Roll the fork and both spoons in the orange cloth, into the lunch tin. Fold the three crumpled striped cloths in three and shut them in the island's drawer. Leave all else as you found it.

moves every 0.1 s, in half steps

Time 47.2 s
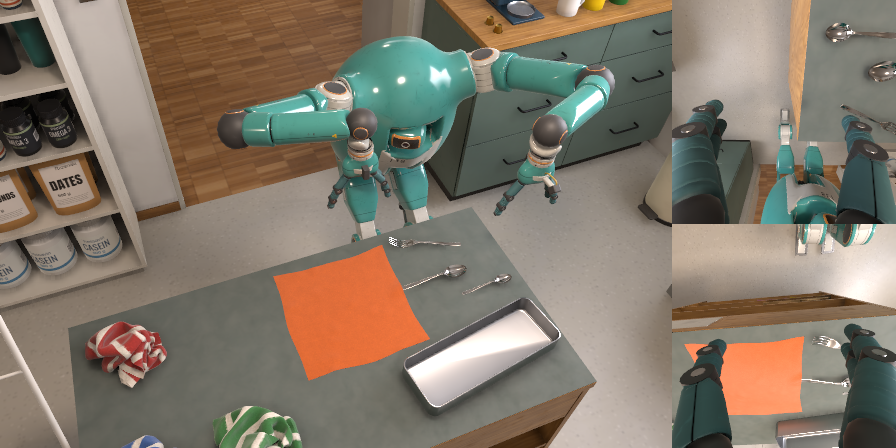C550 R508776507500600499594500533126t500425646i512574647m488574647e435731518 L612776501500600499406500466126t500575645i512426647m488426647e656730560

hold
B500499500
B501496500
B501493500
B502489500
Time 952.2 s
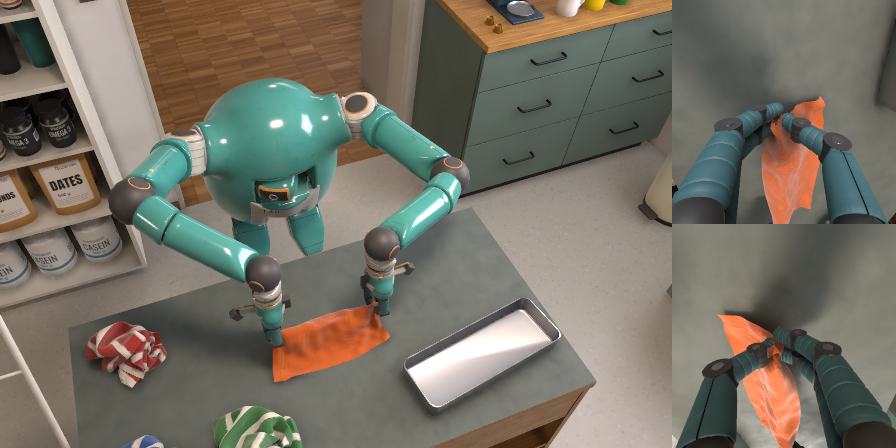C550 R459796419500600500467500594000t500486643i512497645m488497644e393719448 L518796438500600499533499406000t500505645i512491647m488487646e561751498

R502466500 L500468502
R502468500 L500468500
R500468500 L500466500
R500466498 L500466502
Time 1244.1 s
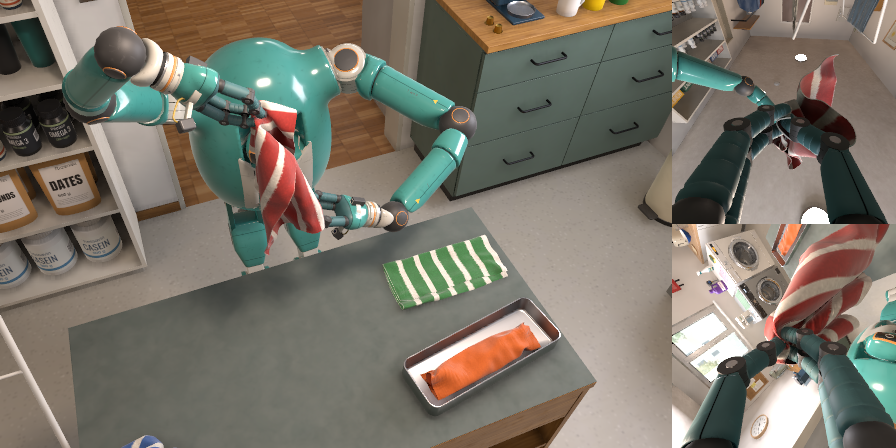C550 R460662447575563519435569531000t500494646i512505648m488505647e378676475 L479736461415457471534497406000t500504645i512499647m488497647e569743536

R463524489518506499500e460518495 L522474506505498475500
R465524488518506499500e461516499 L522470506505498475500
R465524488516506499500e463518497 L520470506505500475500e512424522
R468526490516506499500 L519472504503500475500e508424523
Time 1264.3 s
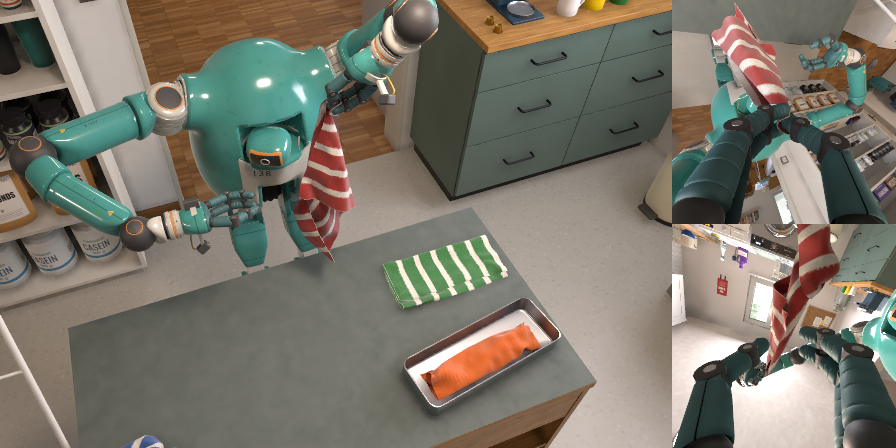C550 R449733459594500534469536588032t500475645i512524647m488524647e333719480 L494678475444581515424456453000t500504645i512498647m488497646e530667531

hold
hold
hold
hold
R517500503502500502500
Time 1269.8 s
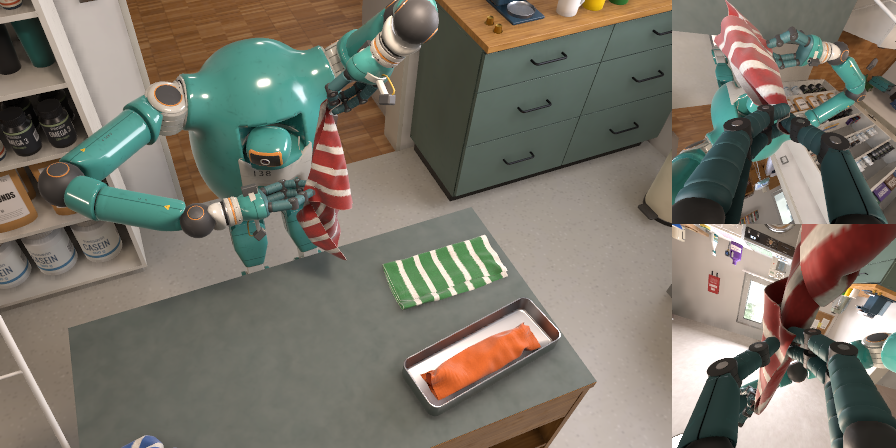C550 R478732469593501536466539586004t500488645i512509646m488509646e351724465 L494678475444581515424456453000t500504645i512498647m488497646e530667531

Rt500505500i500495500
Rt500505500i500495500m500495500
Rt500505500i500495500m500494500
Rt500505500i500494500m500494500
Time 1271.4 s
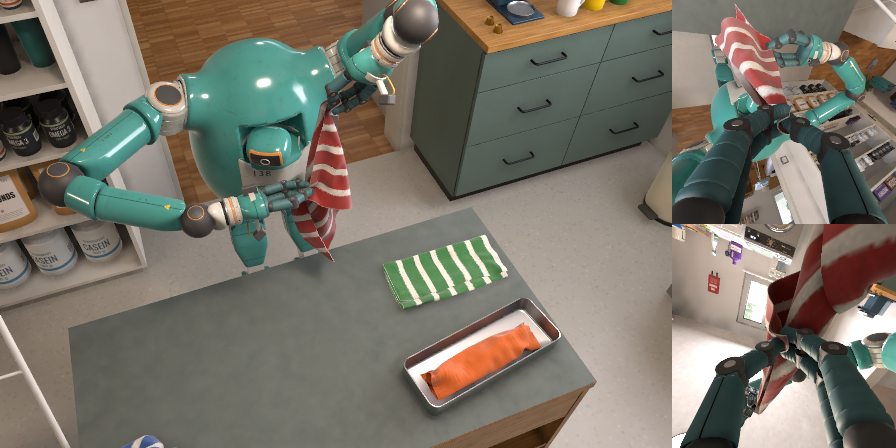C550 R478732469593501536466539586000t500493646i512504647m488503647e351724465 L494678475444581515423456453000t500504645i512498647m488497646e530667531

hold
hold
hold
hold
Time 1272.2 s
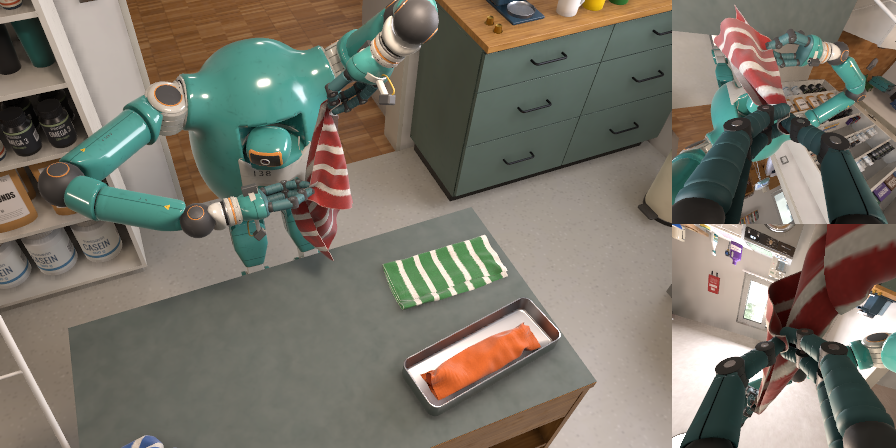C550 R478732469593501536466539586000t500493646i512504647m488503647e351724465 L494678475444581515423456453000t500504645i512498647m488497646e530667531

hold
hold
hold
hold
hold
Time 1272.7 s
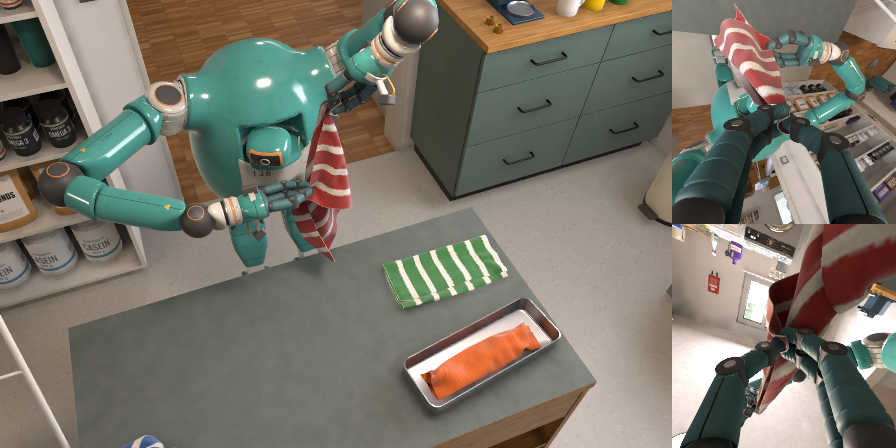C550 R478732469593501536466539586000t500493646i512504647m488503647e351724465 L494678475444581515423456453000t500504645i512498647m488497646e530667531

hold
hold
hold
hold
hold
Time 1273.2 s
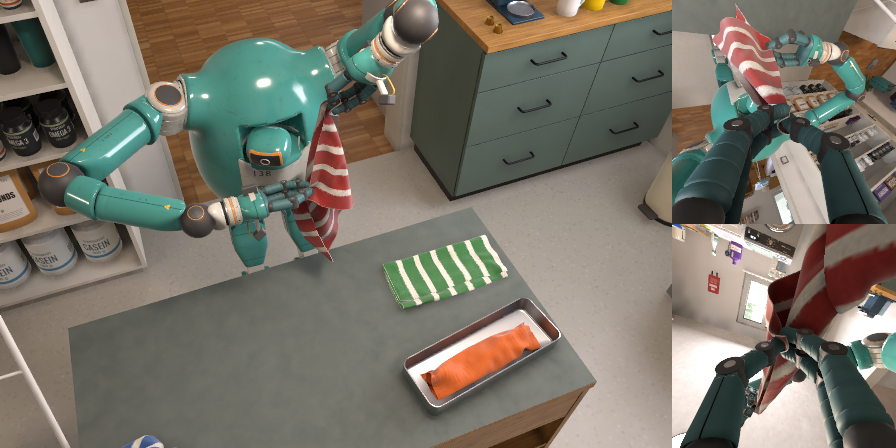C550 R478732469593501536466539586000t500493646i512504647m488503647e351724465 L494678475444581515423456453000t500504645i512498647m488497646e530667531

hold
hold
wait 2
R490496502495504507500 L503500507500490498500
R482490503492508514500 L505500515500482498500
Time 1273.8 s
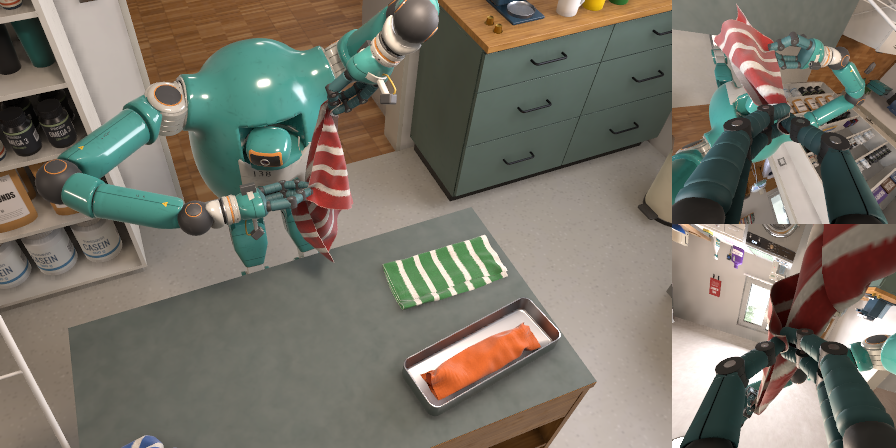C550 R477732469594505534467540586000t500493646i512504647m488503647e350722466 L494678475444582512425457449000t500504645i512498647m488497646e532667533

R479486508491510518500 L508498521499478496500
R481488508494510520500 L510502518499476496500
R481488506494508520500 L509502517497476496500
R479486506493508518500 L509502515497478496500
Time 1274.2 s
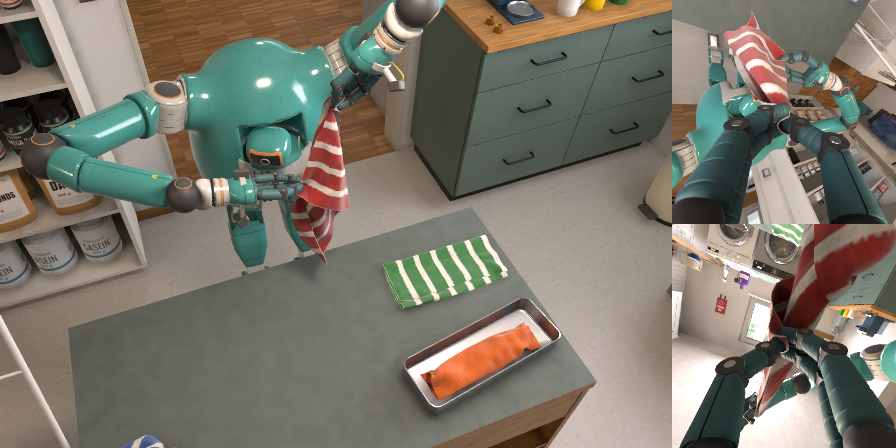C550 R472729471594519527467540586000t500493646i512504647m488503647e345710471 L496678479445584501434458438000t500504645i512498647m488497646e538664543

R479484506491510518500 L509502517497478496500
R479484506491510518500 L510502518497476496500
R479482506492510520500 L510504518499476496500
R479482506492508520500t500526484 L510506518499478496500
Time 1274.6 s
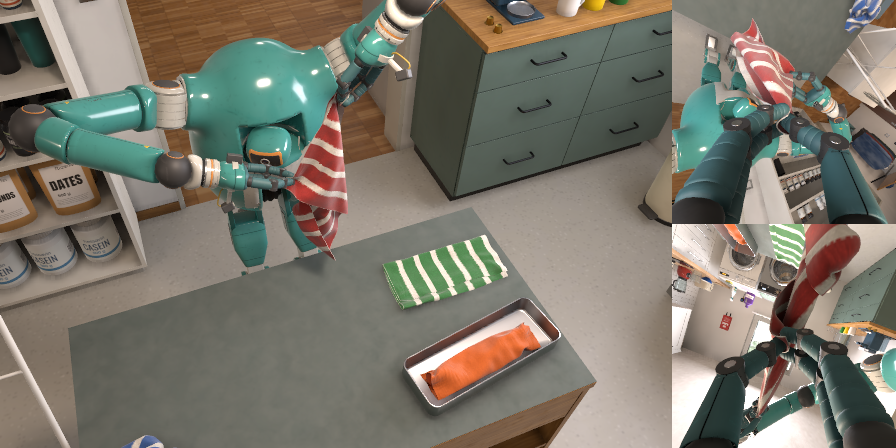C550 R467726472593533518469541586000t500495645i512504647m488501646e342698479 L498679483448585491445459428000t500503645i512498648m488497647e543662553

R481482506493508518500 L507506517497478496500
R480482504493510518500e493448538 L509510517497478496500
R481480506492510520500 L509510517499478496500e526510530
R481478508492510520500 L508508519499476496500e530516527
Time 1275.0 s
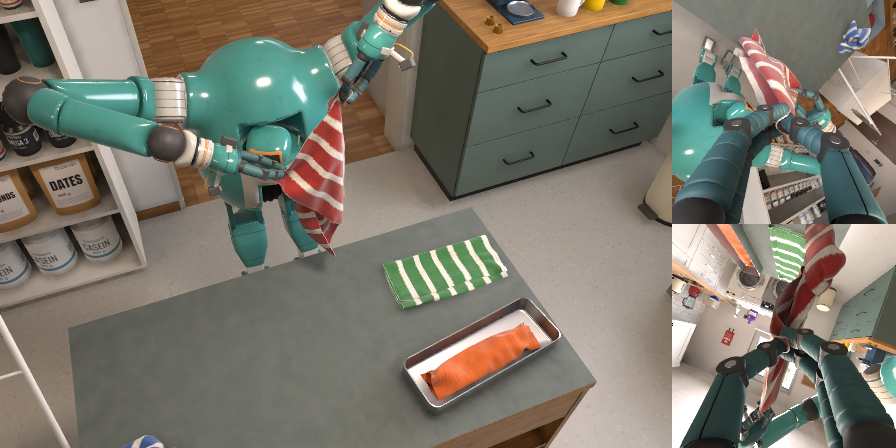C550 R462722473587548508469542586000t500495645i512504647m488502646e340685489 L501682487454586480458459419000t500503645i512498647m488497647e549663562

R481482506494510520500 L509514515499476496500e529518521
R481474506491510518500 L505506517497478496500e524514528
R481474508491510518500e497478525 L505510517497478496500e521514526
R483478507493510518500e499486516 L505516517499478496500e522516520
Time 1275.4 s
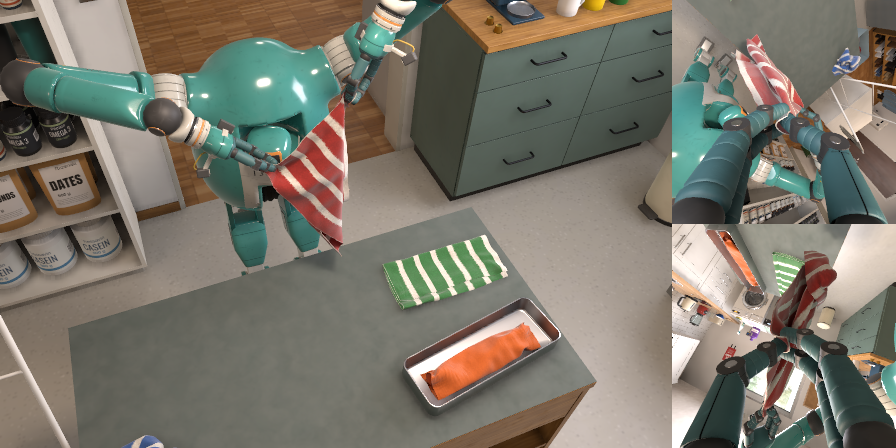C550 R458718474581558500470543585000t500495645i512504647m488502646e339681494 L502684490459587472470459414000t500503645i512498647m488497647e553666567

R485474505493510518500e499486515 L505512515497478496500e518514521
R485474505491510518500e503484514 L505514515499478496500e518514519
R485478507492510520500t500524485e505486507 L503516516499478496500e517516513
R487474509491508518500e507486507 L501512516497478496500e515512513
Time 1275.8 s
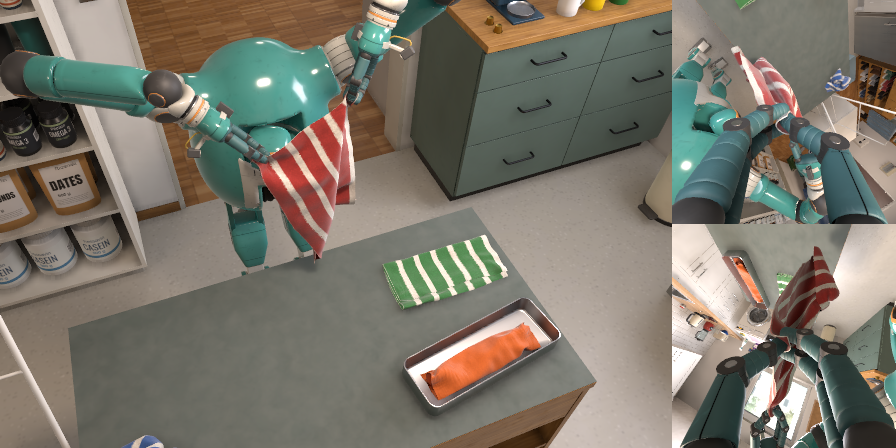C550 R455712475572568490471544585000t500496645i512504647m488502646e339678497 L503687493467588465484458411000t500503645i512498647m488497647e557669571

R487476509493508518500e511486504 L501514514499476496500e512512510
R487474509493510518500e515484503 L501514514499476496500e510510508
R489476508494510520500e518484499 L499516515499478496500e511510506
R490474510492510520500e520480498 L497514515497478496500e507508505
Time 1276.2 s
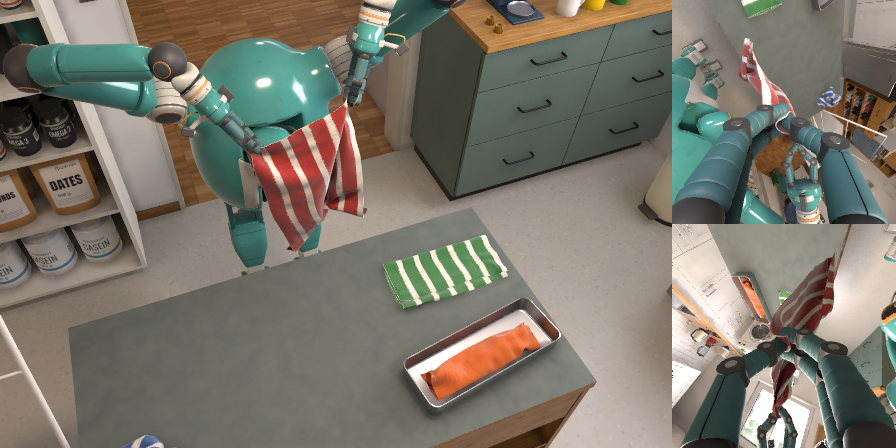C550 R452707477561577481471545584000t500496645i512504647m488502646e342674497 L503690496476588458498457410000t500503645i512498647m488497647e559671572

R492476510491510518500e522480498 L498514513499478496500e506508501
R494478509493510518500e524480497 L496514511499478496500e504504497
R494478509493508518500e528480497 L496514511499478496500
R492478510491508518500e526480499 L494512511497478496500
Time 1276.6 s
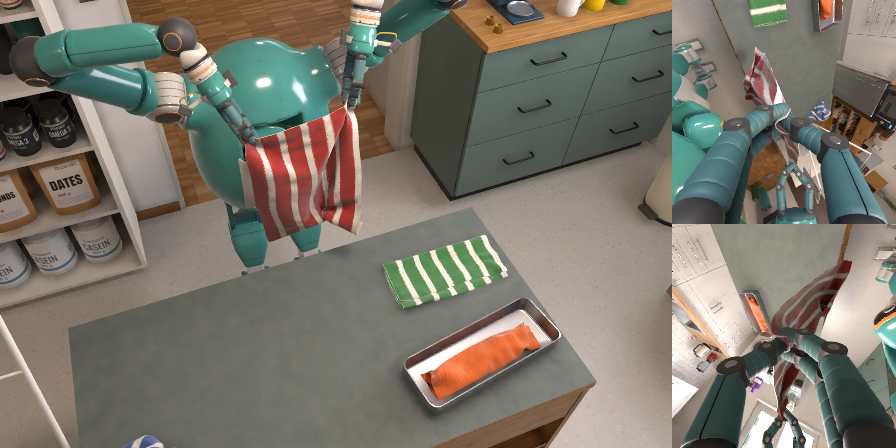C550 R450702479549582472471546584000t500496644i512504647m488502646e347670497 L502693499486588454513456411000t500503645i512497647m488497647e560672573

R492480512491510518500e531482494 L494512511499478496500
R494478511493510518500e535480493 L494510513499478496500e497498493
R496480509494510520500e537480493 L494510511499478496500
R498482509493508518500e537482493 L495512507499478496500
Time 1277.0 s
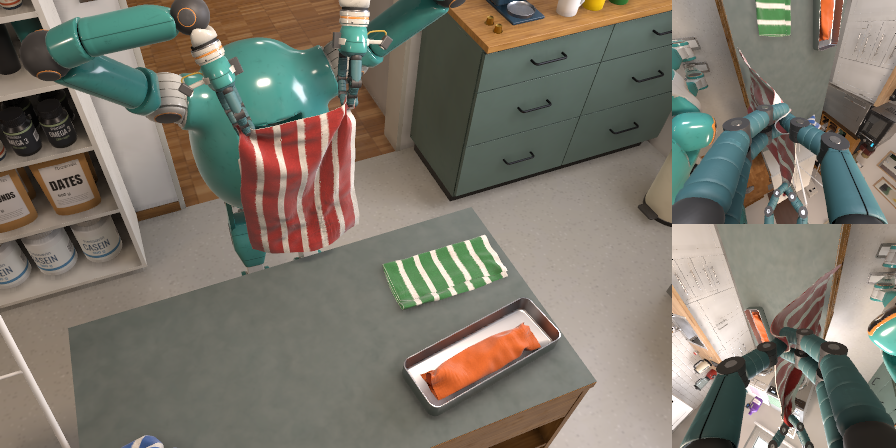C550 R448697481535586464471547583000t500496644i512504647m488501646e354666496 L501696501496587452526454415000t500503645i512497647m488497647e559671572

R499490506496506511500e524490495 L495506505500486498500e495494495
R498496502
L500502500500500500500
R500498500
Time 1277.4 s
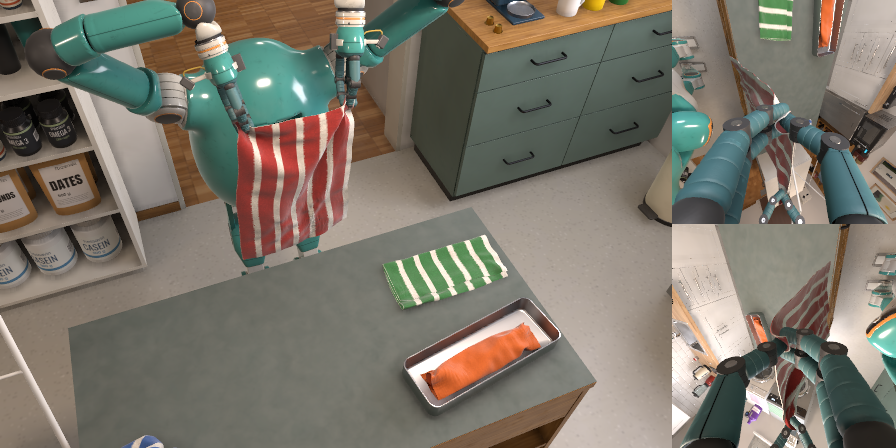C550 R448696481532587462471547583000t500496644i512504647m488501646e357665495 L501696502499587451529453416000t500503645i512497647m488497647e558670572

hold
hold
hold
hold
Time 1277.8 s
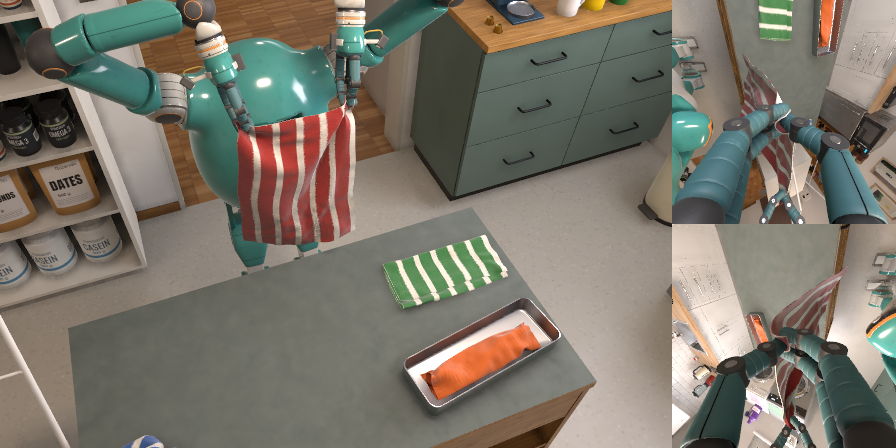C550 R448696481532587462471547583000t500496644i512504647m488501646e357665495 L501696502499587451529453416000t500503645i512498647m488497647e559670572

hold
hold
hold
hold
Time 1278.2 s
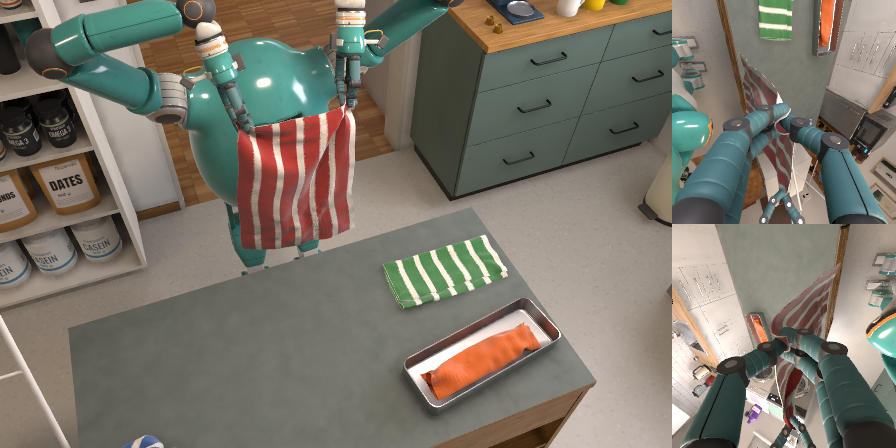C550 R448696481532587462471547583000t500496644i512504647m488501646e357665495 L501696502499587451529454416000t500503645i512498647m488497647e559670572

hold
hold
hold
hold
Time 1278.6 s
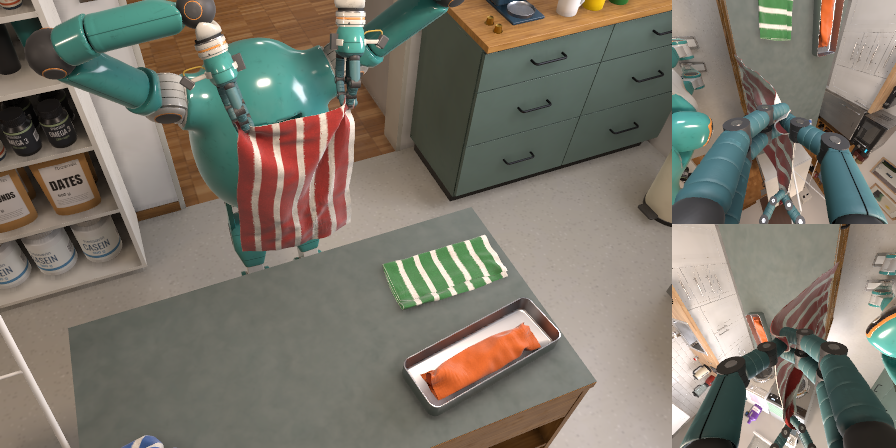C550 R448696481532587462471547583000t500496644i512504647m488501646e357665495 L501696502499587451529454416000t500503645i512498647m488497647e559670572

hold
hold
hold
hold
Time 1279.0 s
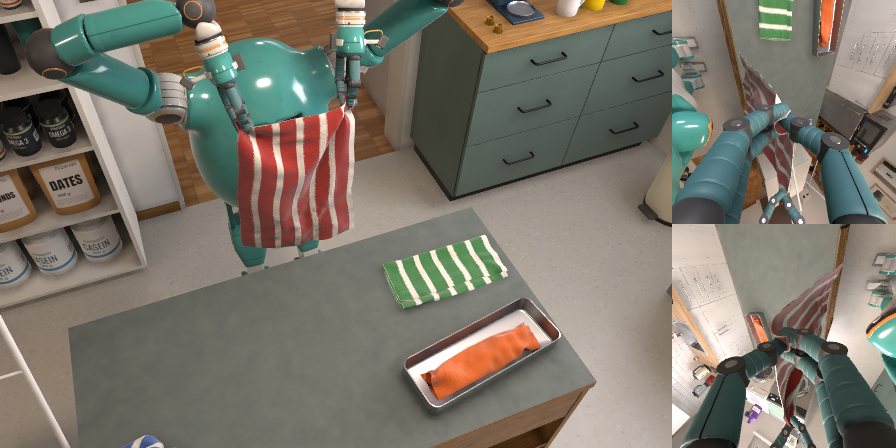C550 R448696481532587462471547583000t500496644i512504647m488501646e357665495 L501696502499587451529454416000t500503645i512498647m488497647e559670572

hold
hold
hold
hold
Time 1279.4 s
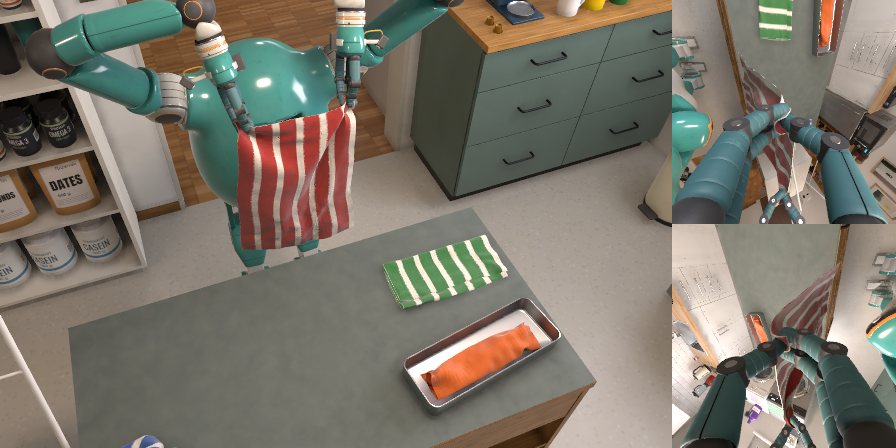C550 R448696481532587462471547583000t500496644i512504647m488501646e357665495 L501696502499587451529454416000t500503645i512498647m488497647e559670572

hold
hold
hold
hold
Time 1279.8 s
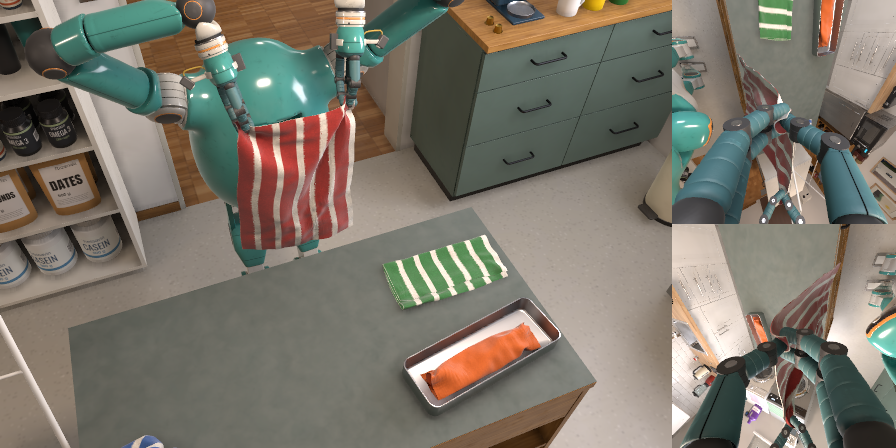C550 R448696481532587462471547583000t500496644i512504647m488501646e357665495 L501696502499587451529453416000t500503645i512498647m488496647e559670572

hold
hold
hold
hold
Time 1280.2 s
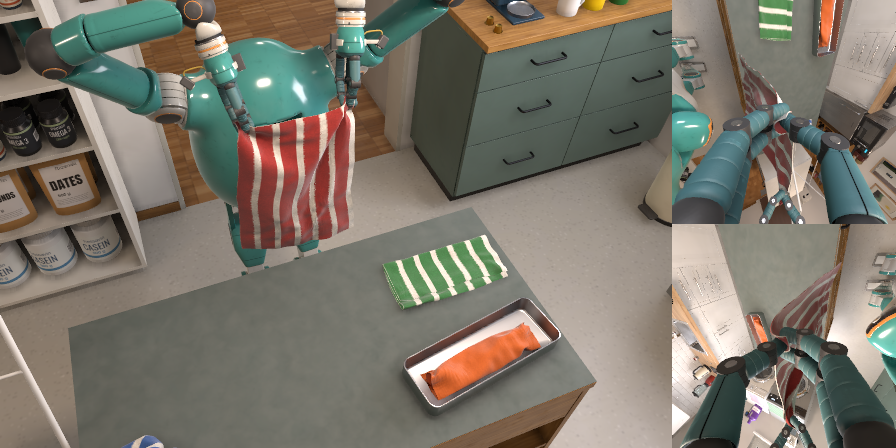C550 R448696481532587462471547583000t500496644i512504647m488501646e357665495 L501696502499587451529454416000t500503645i512498647m488496647e559670572

hold
hold
hold
hold
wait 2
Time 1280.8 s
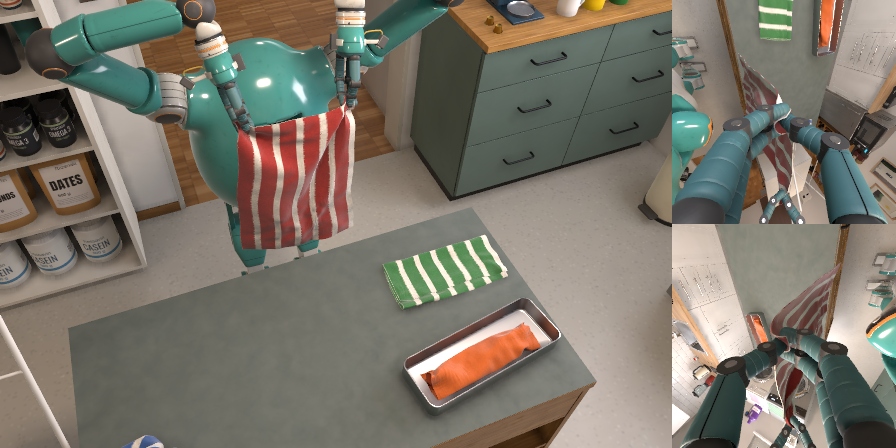C550 R448696481532587462471547583000t500496644i512504647m488501646e357665495 L501696502499587451529454416000t500503645i512498647m488496647e559670572

hold
hold
hold
hold
hold
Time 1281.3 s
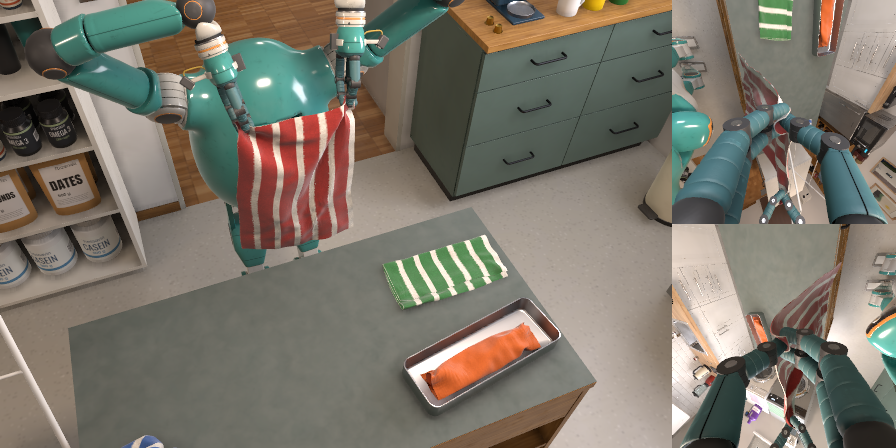C550 R448696481532587462471547583000t500496644i512504647m488501646e357665495 L501696502499587451529454416000t500503645i512498647m488497647e559670572

hold
hold
hold
hold
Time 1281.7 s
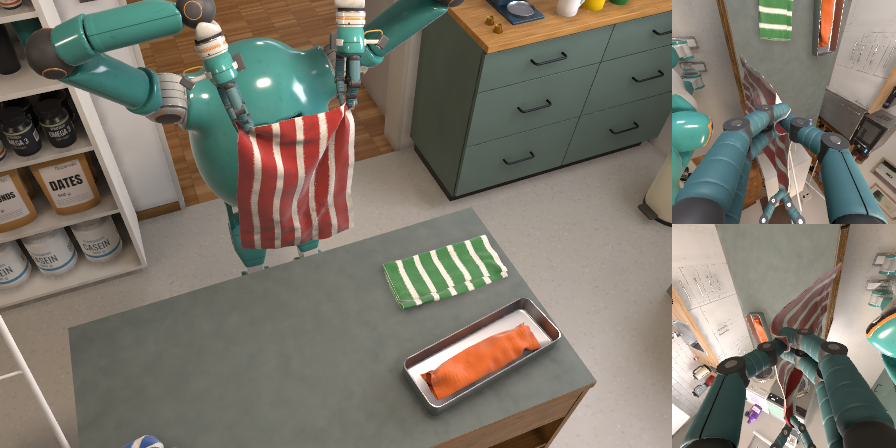C550 R448696481532587462471547583000t500496644i512504647m488501646e357665495 L501696502499587451529454416000t500503645i512498647m488497647e559670572

hold
hold
hold
hold
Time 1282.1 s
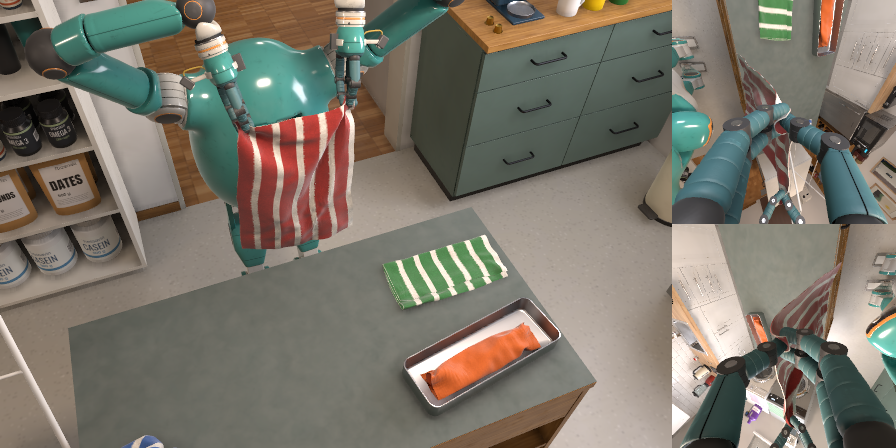C550 R448696481532587462471547583000t500496644i512504647m488501646e357665495 L501696502499587451529454416000t500503645i512498647m488497647e559670572

hold
hold
hold
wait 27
L502500500500500498500
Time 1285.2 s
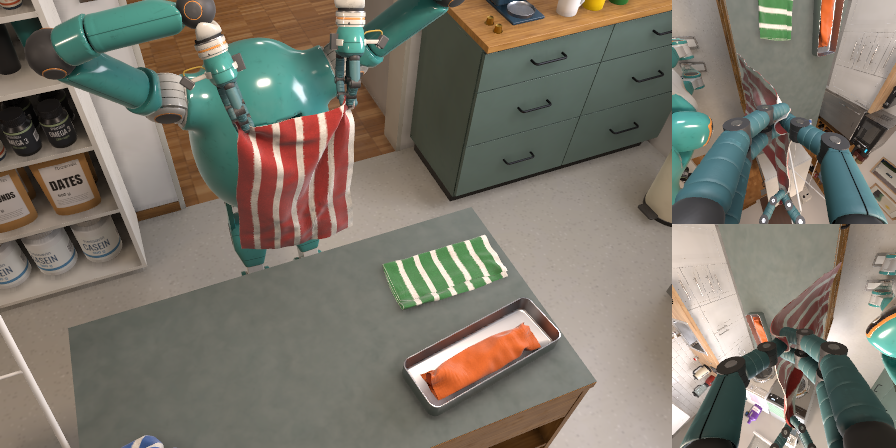C550 R448696481532587462471547583000t500496644i512504647m488501646e357665495 L501696502499587451529454416000t500503645i512498647m488497647e559670572

R498502500498500502500 L504502501499498496500
R498504498497502505500e506504489 L505502503501498496500
R498502498e509506486 L505502503501498496500
R498502498499502504500e507502493 L504504501501498496500
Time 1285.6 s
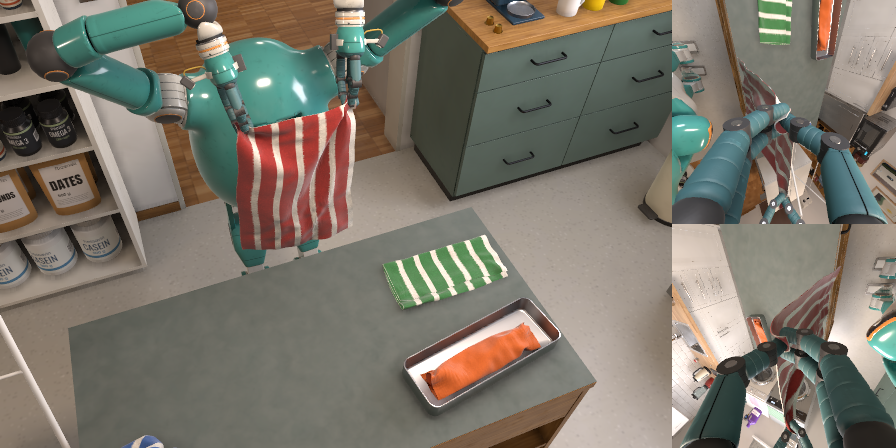C550 R447697481530587460471548583000t500496644i512504647m488501646e358665494 L502696502502587451529453417000t500503645i512498647m488497647e558670572

R496504499499502504500 L504504501501496496500
R498502500497502505500 L505500503
R498502500 L505502503499498496500
R498502498498502502500 L506504501501498496500
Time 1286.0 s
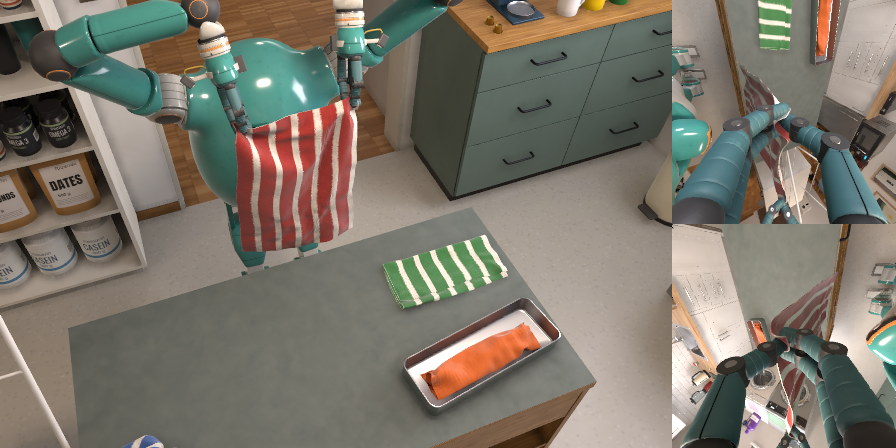C550 R447697481527587459470548582000t500496644i512503647m488502646e359665494 L503697503505587451529452417000t500503645i512498647m488497647e558670572

R497504496499504504500 L506504501501498496500
R498502498 L504502501501498496500
R498502500499502504500 L505502503499498496500
L504502501499498496500
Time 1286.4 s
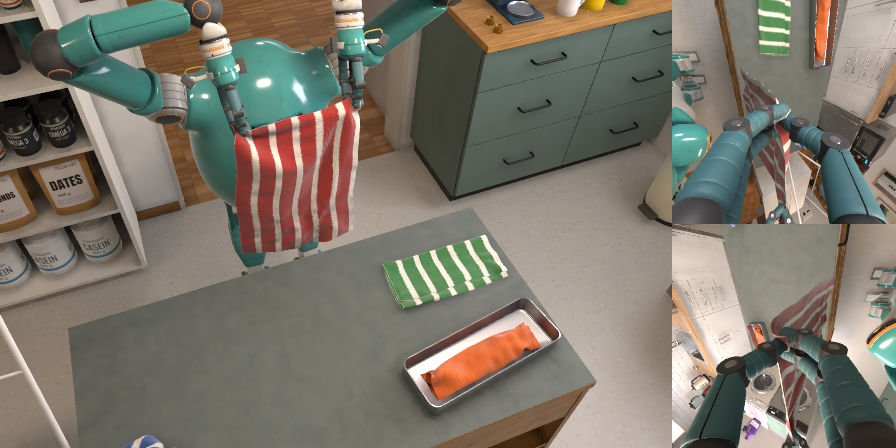C550 R446698481524587457471548583000t500496644i512503647m488502646e361664494 L504698503509587452529452417000t500503645i512498647m488497647e558669572

hold
R498500498498500500500
L500500500
hold
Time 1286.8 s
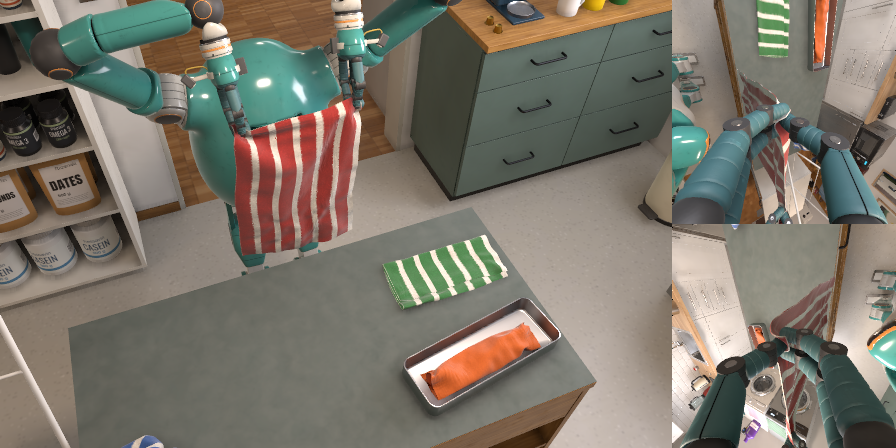C550 R446698480523587457470549582000t500496644i512503647m488502646e361664494 L504698503510587452529451418000t500503645i512498647m488497647e557669572

hold
hold
hold
hold
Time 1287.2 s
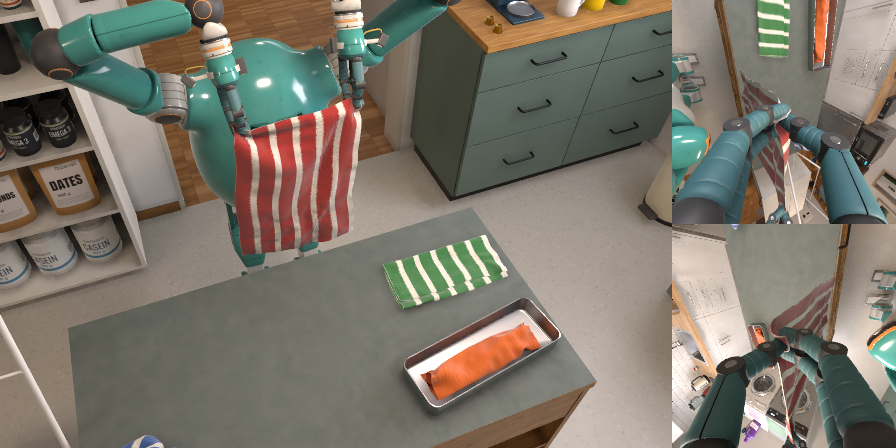C550 R446698481523587457470549582000t500496644i512503647m488502646e361664494 L504698503510587452529451418000t500503645i512498647m488497647e557669572

hold
hold
hold
hold
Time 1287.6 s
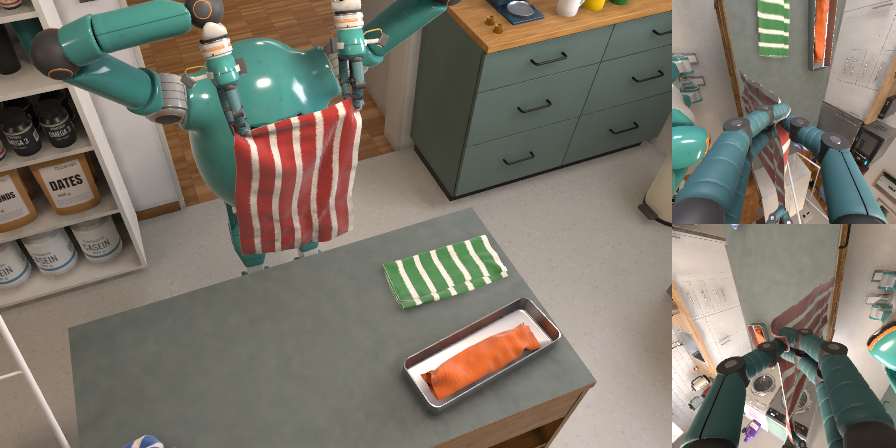C550 R446698481523587457470549582000t500496644i512503647m488502646e361664494 L504698503510587452529451418000t500503645i512498647m488496647e557669572

hold
hold
hold
hold
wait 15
